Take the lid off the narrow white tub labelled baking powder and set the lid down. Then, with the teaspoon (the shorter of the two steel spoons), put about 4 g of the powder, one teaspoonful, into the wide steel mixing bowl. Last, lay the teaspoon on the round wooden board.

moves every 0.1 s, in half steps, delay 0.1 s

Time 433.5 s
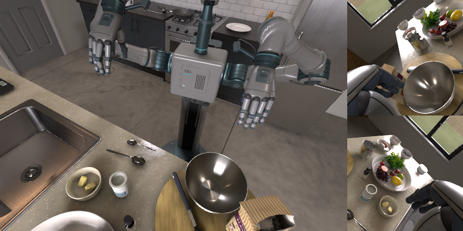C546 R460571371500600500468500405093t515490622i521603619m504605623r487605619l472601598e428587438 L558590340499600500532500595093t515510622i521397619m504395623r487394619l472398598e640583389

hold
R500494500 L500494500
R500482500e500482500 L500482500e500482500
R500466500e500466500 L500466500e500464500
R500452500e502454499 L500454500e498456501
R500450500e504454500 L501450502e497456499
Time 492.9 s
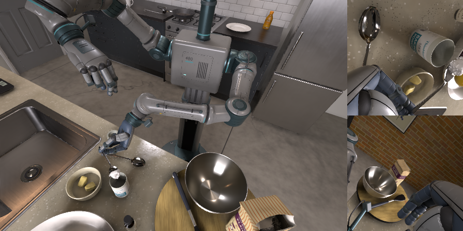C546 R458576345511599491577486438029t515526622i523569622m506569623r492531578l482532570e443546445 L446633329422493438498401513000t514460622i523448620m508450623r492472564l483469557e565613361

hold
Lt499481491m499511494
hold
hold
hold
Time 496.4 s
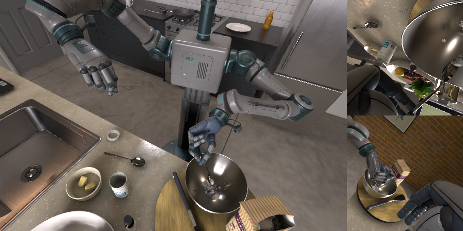C546 R458576345511599491577486438029t515526622i523569622m506569623r492531578l482532570e443546445 L527612309482496402582443488000t514460622i523447620m503451622r492472564l483469557e633616374

L534494492508502534500e544478538
L534494492509500536500e537484537
L532496492508500534500t500481491i498508497m502512493e534484536
L526498493506500529500e525480527
L521498496505500522500e517482520
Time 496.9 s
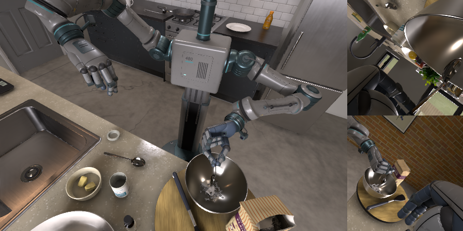C546 R458576345511599491577486438029t515526622i523569622m506569623r492531578l482532570e443546445 L536610307483499402595474484000t514460622i523447620m504450622r492472564l483469557e644611384

L512498498504502512500
Lm500511494
hold
hold
Li498509497m501512493
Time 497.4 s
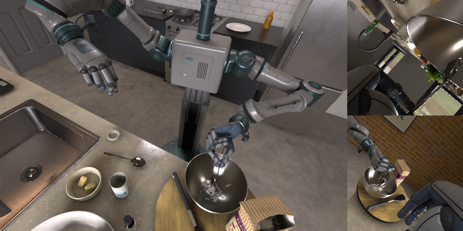C546 R458576345511599491577486438029t515526622i523569622m506569623r492531578l482532570e443546445 L538610307482499402597481482000t514460622i523447620m504450623r492472564l483469557e647609387

L497500499
L489494501497498490500
L481490503494498480500m499511494
L471486506493500472500
R500504500 L466482508492500466500i499507498m498510495
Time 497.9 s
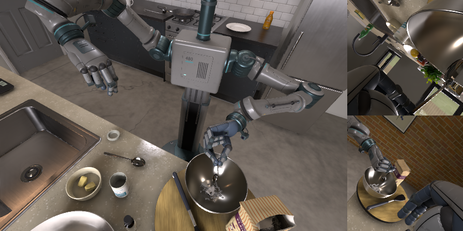C546 R458576345511599491577486438029t515526622i523569622m506569623r492531578l482532570e443546445 L535609307483498402594471484000t515461622i523448620m507450623r492472564l483469557e645609384

R501518497500504500500 L464480509492500463500
R504536494500508500500 L466482508492500463500
R507560492500512500500 L466482508491500464500m500513493
R508582489500516500500 L466482508491500464500
R511594487500520500500 L465488511488506468500
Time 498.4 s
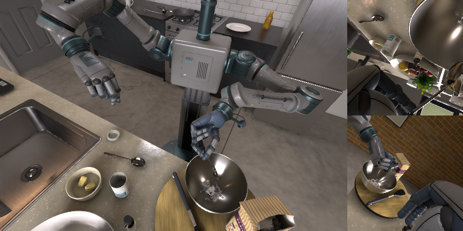C546 R459587344510599491573486433029t515526622i523569622m506569623r492531578l482532570e443546446 L526604310481496402579440487000t514461622i524449620m505450623r492472564l483469557e635606373

R511596486500520500500 L466494513486512473500m499511494
R511594487500516500500 L472502516484520481500
R511584490500512500500 L480510517483528489500
R507564492 L482516518482532491500t501480491m502514491
R504542495498502501500 L482516518481532494500
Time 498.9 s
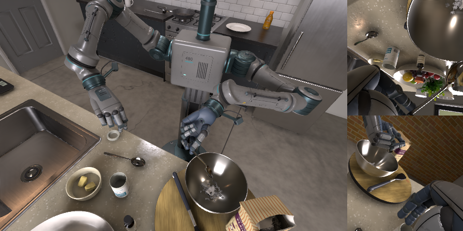C546 R462610340509599490562487423029t515526622i523569622m506569623r492531578l482532570e441548446 L518603313466488407564424486000t514461622i524449620m502450623r492471564l483469557e630604369

R502522499 L482516518481532494500
R500506500 L481514519481532494500m499511494
L481514516481532494500m498510495
L481516515483532493500
L481516515483532493500e505502504
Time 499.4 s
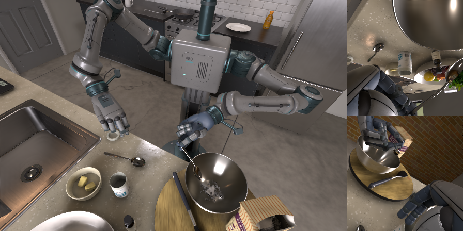C546 R462616340508599489561486422029t515526622i523569622m506569623r492531578l482532570e440550444 L511607319439475425554418483000t515461622i524449620m508450623r492471564l483469557e635605373

L479514515483532493500
L479514515483532493500
L481514515481532494500
L481514515481530494500
L481512515481530494500
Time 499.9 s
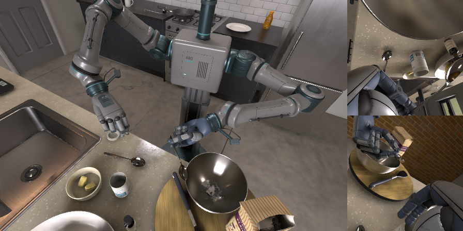C546 R462616340508599489562486422029t515526622i523569622m506569623r492531578l482532570e440549444 L505611325416469455543411482000t515461622i524449620m508450623r492471564l483469557e635604373

L479512515481532494500
L476514515481532494500t501479491m497511494
L477514516480534492500
L477512516480532492500
L476512515481532494500m499513492
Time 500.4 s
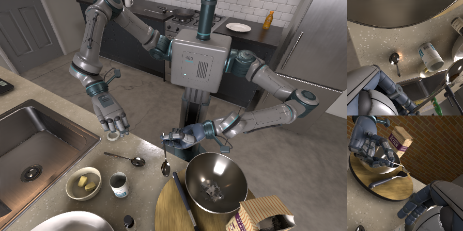C546 R462615340508599489562486422029t515526622i523569622m506569623r492531578l482532570e440549444 L498615330406469487532406487000t514460622i524448620m505450623r492471564l483469557e630608370

L476512515481532494500
L478514514481532494500
L478512514480532492500m498511493
L476512515480532492500
L474510516481530494500
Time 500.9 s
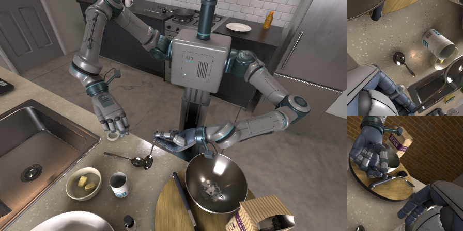C546 R462615340508599489562486422029t515526622i523569622m506569623r492531578l482532570e440549444 L492618335405476522524403495000t515461622i524449620m508450623r492471564l483469557e621611365

L474512516483530493500
L474512516483530493500
L474510516481532494500
L474512516481532494500
L473510514480530492500t502479490i498506498m497511494
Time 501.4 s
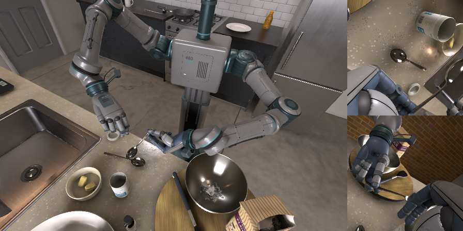C546 R462615340508599489562486422029t515526622i523569622m506569623r492531578l482532570e440549444 L485622341416488552518402506000t515461622i524449620m508450622r492471564l483469557e609610360

L474510516482530491500
L472510516483532493500
L472510516481530494500m501513492
L478510514484526495500
L483508511488520495500
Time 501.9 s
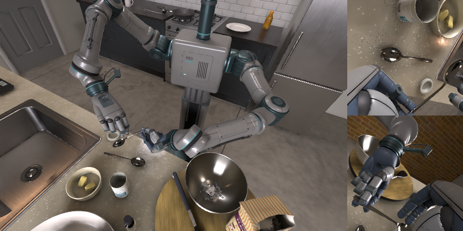C546 R462615340508599489562486422029t515526622i523569622m506569623r492531578l482532570e440549444 L479625346434504575515403518000t515460622i524448620m504451622r492471564l483469557e594605356

L491502505495510498500i498508497m500512494
hold
L500500500m500511494
Lt500479490m498509495
R500502500500502500500t500503500i500499501m500497500 L500500500
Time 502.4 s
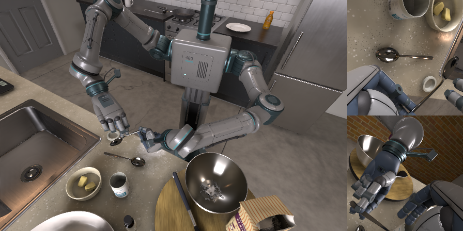C546 R462615340508599489562486422029t515526622i523569622m506569623r492531578l482532570e440549444 L477626347439507579515403520000t516460622i524447621m505451622r492471564l483469557e588603356

R502514499500506500500 Lm500511494
R506526499500508500500i500497500
R505534497500506500500t500507498i500497499m500497499r500500499
R505534497500504500500t500501500i500498500m501500500
R503530496m500501500
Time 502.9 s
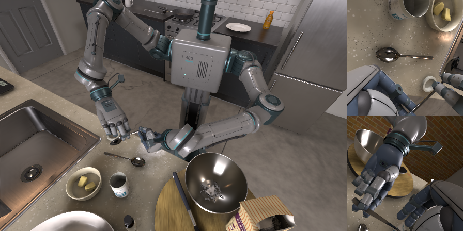C546 R463621339508599489558486419020t515531622i523566623m506565622r492531578l482532570e440549443 L477626347439507579515403520000t516460622i524447621m506451623r492471564l483469557e588603356

R501524497
R502514499
Rt500499500
hold
hold
Rt500506500i500493499m500495500 Lt500480490m499510494
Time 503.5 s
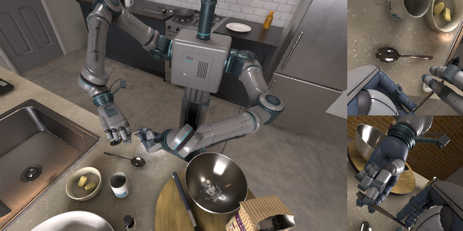C546 R464626339508599489557486419023t515529622i523566623m506567623r492531578l482532570e439551442 L477626347439507579515403520000t516460622i524447621m506451623r492471564l483469557e588603356

hold
Ri500494499
Rt500505500i500496499m500495500 Lm500511494
Rt500504500i500496499m500495500
Rt500504500m500495500
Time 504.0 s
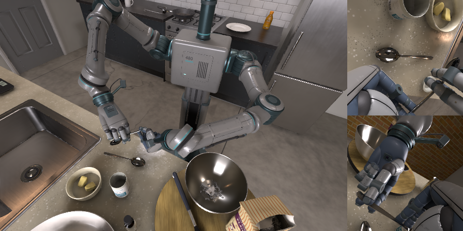C546 R464626339508599489557486419008t515536622i523558622m506560623r492531578l482532570e439551442 L477626347439507579515403520000t516460622i524447621m506451622r492471564l483469557e588603356

Rt500505500i500501500m500495500 Lt499479491m498508496
Rt500505500m500495500
Rt500505500m500495500
Ri500502501m500496500
Rt500503498i500504501m500498499
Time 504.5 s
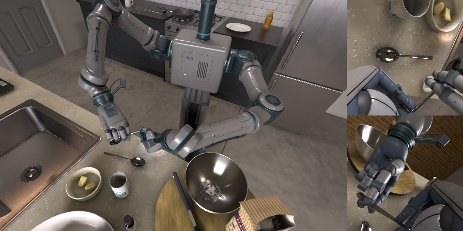C546 R464626339508599489557486419000t515542623i523558622m506554623r492531578l482532570e439551442 L477626347439507579515403520000t516460622i524447621m508450623r492471564l483469557e588603356

Rt501509495i500501500m500496497r500499496l501499498
Rt501510495i499499499l502499496
Ri499497499m499495497r500499496
Rr500499496l502499496 Lm497510494
Ri500499500m499494498l502498497
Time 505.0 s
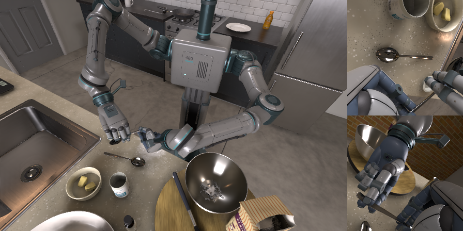C546 R464626339508599489557486419000t516546620i523559622m506553623r492530575l483531567e439551442 L477626347439507579515403520000t516460622i524447621m508450623r492471564l483469557e588603356

hold
Lt499480490m499512493
hold
hold
Lm497509495
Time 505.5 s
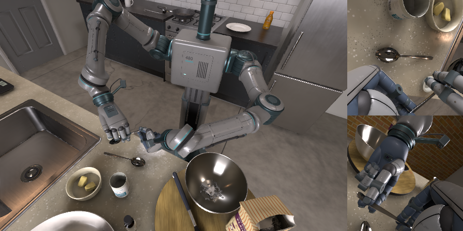C546 R464626339508599489557486419000t516546620i523558622m506553623r492530573l484529564e439551442 L477626347439507579515403520000t515460622i524447621m508450623r492471564l483469557e588603356

hold
hold
Lm498511494
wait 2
Lt499490496i499504499m499506497r500500499
Lt499500500i500499500m499500500r500500499l500500499
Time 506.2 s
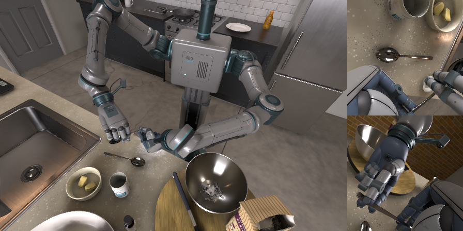C546 R464626339508599489557486419000t516546620i523558622m506553623r492530573l484529564e439551442 L477626347439507579515403520000t515460622i524447621m507449623r492471564l483469557e588603356

Lt500502500i500498501m500498500r499500500l499500500
Lt500504500i500496501m500496500r499500500l500500501
Lt500510499i500490502m500487499r500500503l500500502
Lt500516499i500485501m500482499r500501505l501501506
Lt500510500i500488501m500486500r500498509l500500510
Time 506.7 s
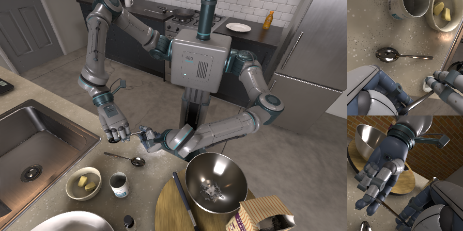C546 R464626339508599489557486419000t516546620i523559622m506552623r492530573l484529564e439551442 L477626347439507579515403520012t515467622i524440622m506441623r492472566l482469557e588603356

Lt500504500i500494500m500494500r500499506l500500506
Lr500499504l500498508
Lr500499503
L505500493r500498504l500498505
L515498481r500499503
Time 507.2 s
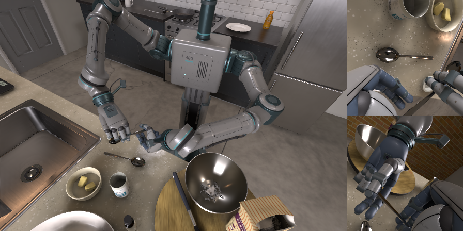C546 R464626339508599489557486419000t516546620i523559622m506552623r492530573l484529564e439551442 L477626347439507579515403520028t515474621i524431623m506431623r492470575l482468568e588603356

L526496473r500499502
L536494470
L555490485498496501500
L578482512498490501500
L595476532500486500500
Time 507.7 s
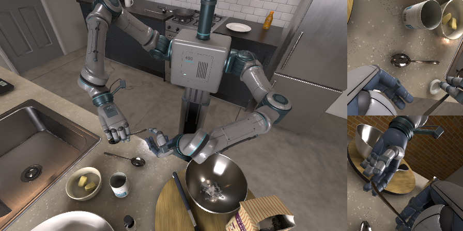C546 R463626339508599489557486419000t516546620i523559622m506552623r492530573l484529564e439551442 L486625341438507578515403521028t515474621i524431623m506431623r492469578l482467570e595602356

L602474540500484500500
L576480530500488500500
Re483520506 L534492514
Re470534511
Re469538509
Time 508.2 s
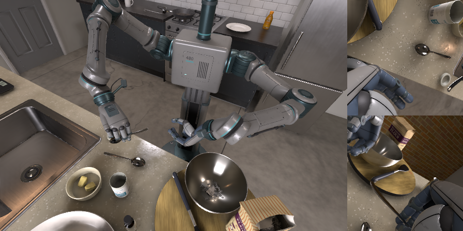C546 R464625339508599489557486419000t516546620i523559622m506552623r492530573l484529564e438553442 L507620348429508570513404523028t515474621i524431623m506431623r492469578l482467570e620602363

Re469538509
Re470538507 L503500501
Re471540506
R498502501e473542505
Re476544506
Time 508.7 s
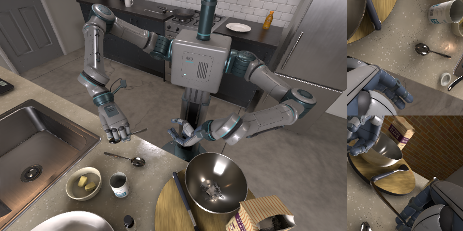C546 R464625339508599489557486419000t516546620i523559622m506552623r492530573l484529564e429563445 L506620348430508571513404523028t515474621i524431623m506431623r492469578l482467570e620602363

Re477546503
Re479546502
Re482544500
Re484544499
R501500497500502500500e489536497 L513496504500498500500
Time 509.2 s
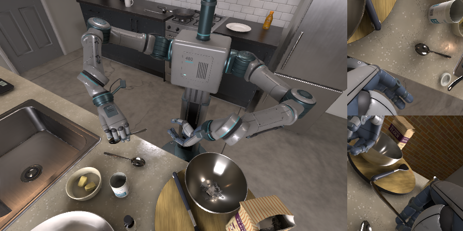C546 R464626339508599489557486419000t516547620i523559622m506552623r492530573l484529564e423575446 L506620348430508571513404523028t515474621i524431623m506431623r492469578l482467570e620602363

R506502490503510501500e499512489 L550488519500492500500
R518502482504516503500 L586478532500488500500
R530500475503522505500 L598476537500486500500
R535502468504528507500 L590478535500488500500
R532504461505532506500 L565484525502492499500
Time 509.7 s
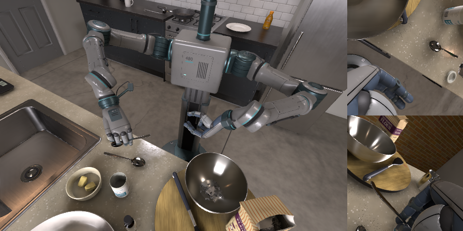C546 R468626334504599491546490412000t516547620i523559622m506552623r492530573l484529564e424577442 L524616355423508564510404524028t515474621i524431623m506431623r492469578l482467570e635601373

R529506460505534506500 L537492515502494499500
R531506459506534508500 L516496505
R534504460505534509500
R535504459504534507500e565460446
R535508459505534504500e566470448
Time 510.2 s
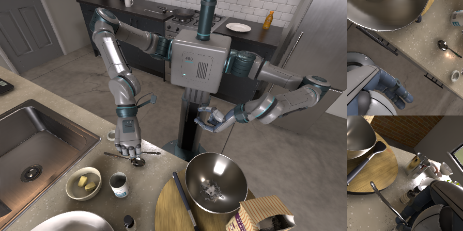C546 R475628325496600496519497402000t516547620i523559622m506552623r492530573l484529564e438562428 L531614358421508561509403524028t515474621i524431623m506431623r492469578l482467570e644599382

R533512458504536503500e572476447
R533514456501536502500e573484449
R535520455500534500500
R536524457498534496500
R535526455498536496500
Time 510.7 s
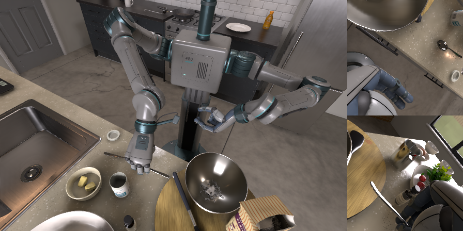C546 R486632312494600501483500401000t516547620i523559622m506552623r492530573l484529564e457557413 L531614357421508561509403524028t515474621i524431623m506431623r492469578l482467570e644600382

R533526454498534496500
R533528454498534496500
R532526457498534496500
R533524458496532497500
R528522463496528497500
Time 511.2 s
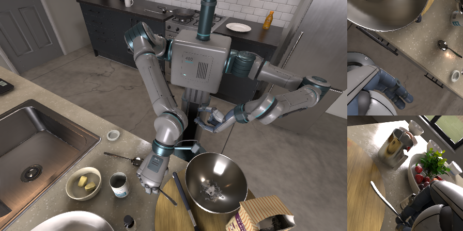C546 R495639299498600502452500412000t516547620i523559622m506552623r492530573l484529564e476564400 L531614357421508561509403524028t515474621i524431623m506431623r492469578l482467570e644600382

R522516473498520496500
R514510484499512498500
R505504493 L498500501
R499500498498502501500
hold
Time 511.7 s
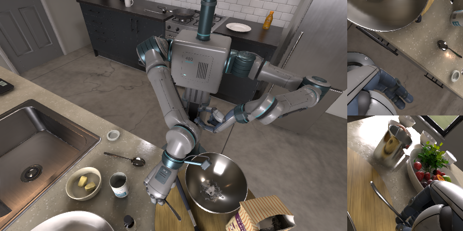C546 R499643294500600500440500420000t516547620i523559622m506552623r492530573l484529564e486573394 L531614357421508561509403524028t515474621i524431623m506431623r492469578l482467570e644600382

R500500500500500500500
hold
hold
R506506490495506496500
R512514476491512491500
R519522463489518488500
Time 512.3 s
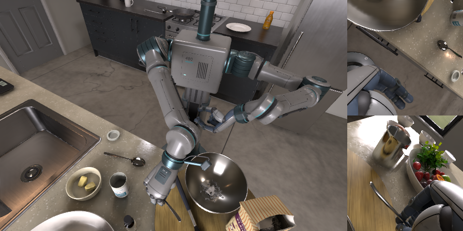C546 R500643293501600499438500421000t516547620i523559622m506552623r492530573l484529564e487574394 L531614358421508561509403524028t515474621i524431623m506431623r492469578l482467570e644600382

R524528459488522486500
R518528468490518489500
R511526481493510495500
R504522491
R503520496
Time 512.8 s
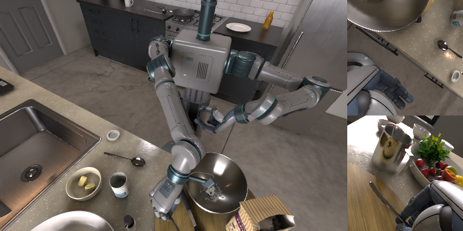C546 R505650284510599489427500431000t516547620i523559622m506552623r492530573l484529564e495589390 L531614357421508561509403524028t515474621i524431623m506431623r492469578l482467570e644600382

hold
R502504499
hold
hold
Rt499481502i501508501m500515500r499501503l499502505
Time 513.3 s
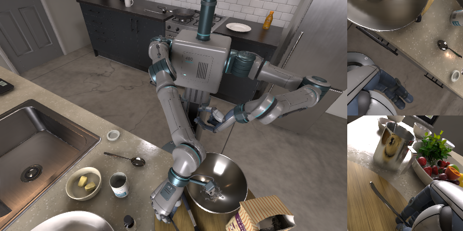C546 R505652283510599489427500432000t516547620i523559622m506552623r492530573l484529564e496592390 L531614358421508561509403524028t515474621i524431623m506431623r492469578l482467570e644600382

hold
Rm500515501r499501503
Rm500509501r500501502
Ri500501500m501507501l500501502
hold
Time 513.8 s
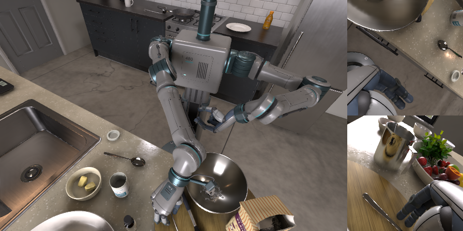C546 R505652283510599489427500432023t515529622i524566623m506566622r491531577l483531568e496592390 L531614358421508561509403524028t515474621i524431623m506431623r492469578l482467570e644600382

R497496499l500501502
R496484502
R497466504499500498500m500499500l500501502
R496450506m500497500e481464503
R491434509
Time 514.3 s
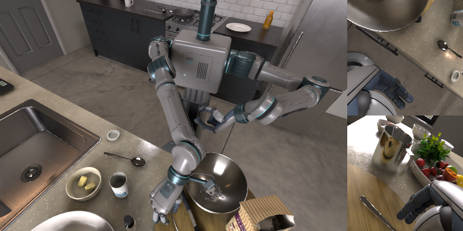C546 R505649284511599488427500432026t515528622i524567623m507570623r491532578l482532570e494588391 L531614357421508561509403524028t515474621i524431623m506431623r492469578l482467570e644600382

R486420512
R479414515
R469412523
R464420525
R461428525
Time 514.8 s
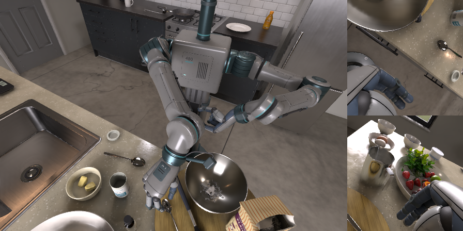C546 R500627288511599488427500432025t515528622i524567623m507568623r491532578l482532570e487572395 L531614357421508561509403524028t515474621i524431623m506431623r492469578l482467570e644600382

R466440522e468462521
R477458516
R488478506
R496492502
hold
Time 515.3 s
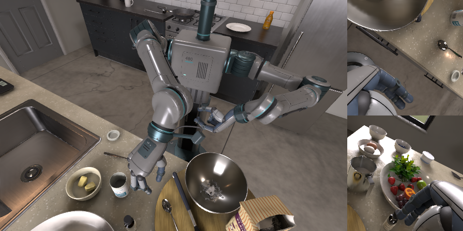C546 R492613293511599488427500432025t515528622i524567623m507568623r491532578l482532570e481562400 L531614358421508561509403524028t515474621i524431623m506431623r492469578l482467570e644600382

hold
hold
hold
hold
hold
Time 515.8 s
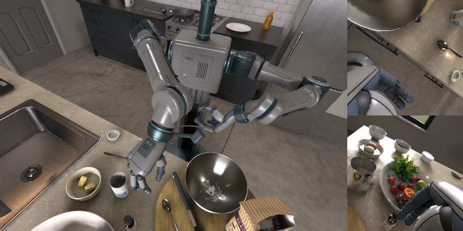C546 R492613293511599488427500432025t515528622i524567623m507568623r491532578l482532570e481562400 L531614358421508561509403524028t515474621i524431623m506431623r492469578l482467570e644600382

hold
hold
hold
hold
hold
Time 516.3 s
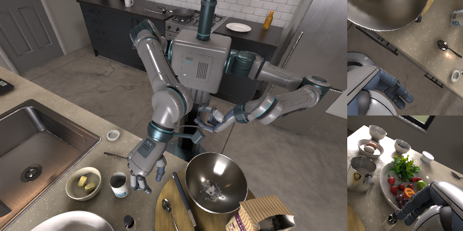C546 R492613293511599488427500432025t515528622i524567623m507568623r491532578l482532570e481562400 L531614357421508561509403524028t515474621i524431623m506431623r492469578l482467570e644600382

done
